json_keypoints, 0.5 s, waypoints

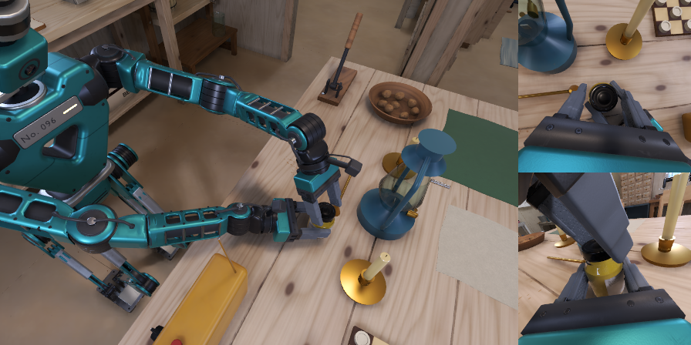R 710 179 804, 83 54 -15, 55 -84 0, 59. L 712 178 856, 45 -13 -88, -28 -96 0, 63. Camera 728 -219 1445, -28 56 -78, 88 48 3
{"right": {"points": [610.6, 113.5, 822.6, 687.9, 211.8, 804.1, 731.5, 145.5, 804.1]}, "left": {"points": [657.6, 194.0, 961.7, 699.9, 138.4, 855.6, 723.1, 218.5, 855.7]}}

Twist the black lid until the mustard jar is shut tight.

{"right": {"points": [612.0, 112.9, 822.7, 691.1, 207.6, 803.6, 729.8, 149.9, 803.7]}, "left": {"points": [660.8, 154.6, 961.8, 729.6, 143.1, 855.6, 691.5, 217.4, 855.7]}}
